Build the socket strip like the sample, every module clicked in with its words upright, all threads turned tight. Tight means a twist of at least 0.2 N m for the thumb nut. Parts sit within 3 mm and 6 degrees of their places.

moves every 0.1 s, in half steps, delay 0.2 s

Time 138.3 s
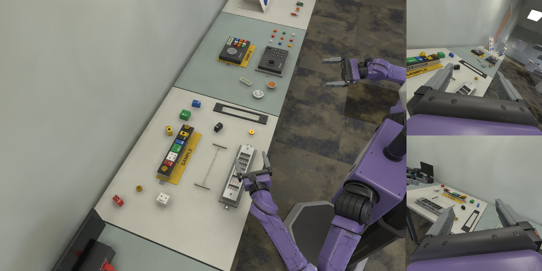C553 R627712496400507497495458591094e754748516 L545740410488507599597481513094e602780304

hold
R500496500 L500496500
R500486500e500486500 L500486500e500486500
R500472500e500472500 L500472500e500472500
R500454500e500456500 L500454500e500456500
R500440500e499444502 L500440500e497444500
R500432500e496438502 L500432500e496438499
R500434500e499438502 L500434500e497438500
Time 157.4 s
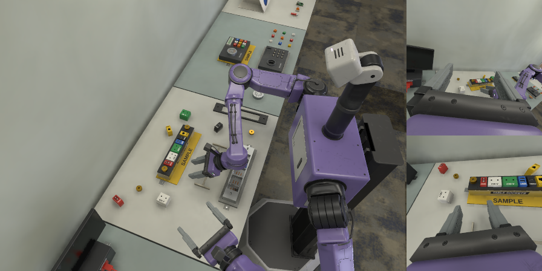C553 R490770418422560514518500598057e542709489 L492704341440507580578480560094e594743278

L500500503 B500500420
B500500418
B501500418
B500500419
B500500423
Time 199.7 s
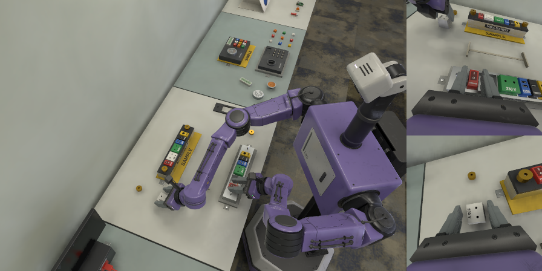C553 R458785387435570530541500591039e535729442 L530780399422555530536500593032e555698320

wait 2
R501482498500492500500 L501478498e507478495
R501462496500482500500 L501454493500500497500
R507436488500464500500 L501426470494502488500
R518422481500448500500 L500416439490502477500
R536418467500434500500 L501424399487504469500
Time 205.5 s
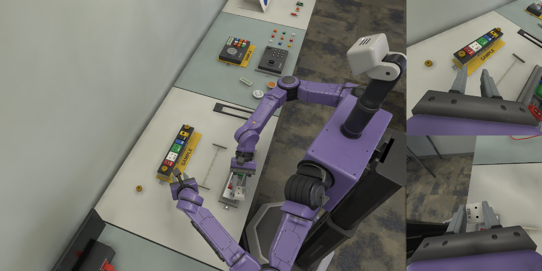C553 R536765387487569429402500518037e597729491 L478763406480560578597500524032e547744305

B500500452
R501500498 B500500461
L500498497 B500500471
R500500497 L500500497500498500500 B500500481
B500500491
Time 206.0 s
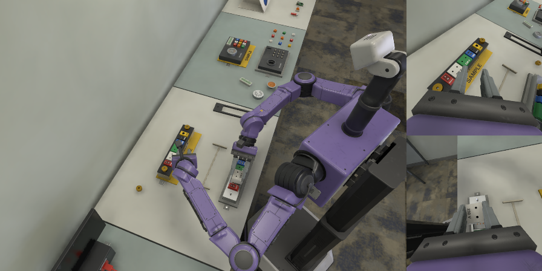C553 R536765403476569432406500534037e612729495 L481763431493560580600500509032e533744320

R500500497 L499500494
hold
L500500497
hold
hold
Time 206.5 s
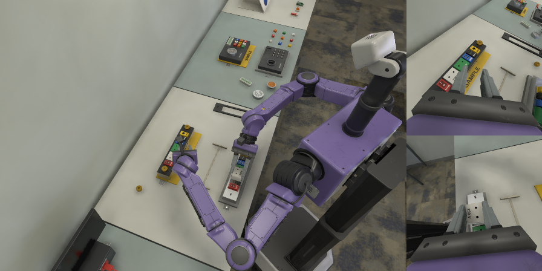C553 R536765404475569432406500535037e614729496 L482763433494560580600500508032e532744321

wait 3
R500518503
R500536503
R499554504500502500500
R499556504
R500552503
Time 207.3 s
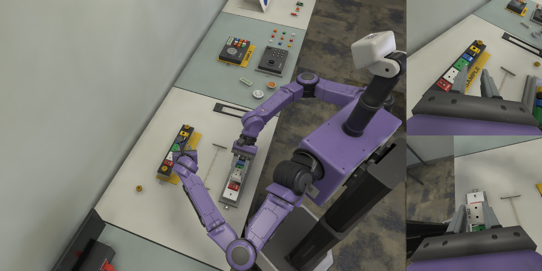C553 R536769404475569432406500535037e614731495 L482763433494560580600500508032e532744321

R500542503
R502528501
hold
hold
hold
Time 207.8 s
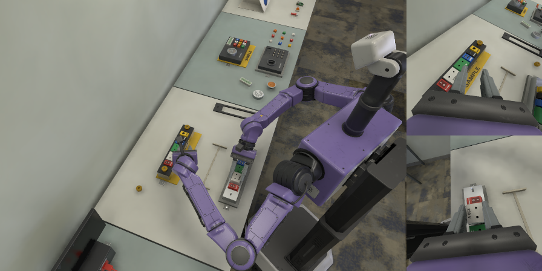C553 R535777405474569433407500536037e615735495 L482763433494560580600500508032e532744321

hold
R500514500
R500528500
R500540500
R500546500
R500538500
hold
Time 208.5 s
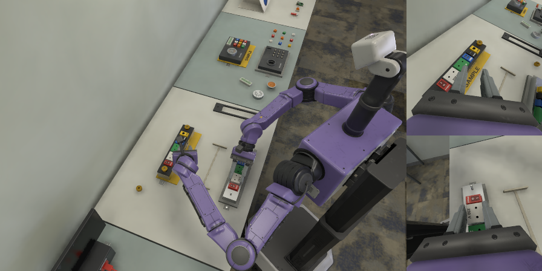C553 R535779405474569432407500536037e615736494 L482763433493560580600500508032e532744321

hold
hold
R502514501
R502504501
R502500501 L497500500
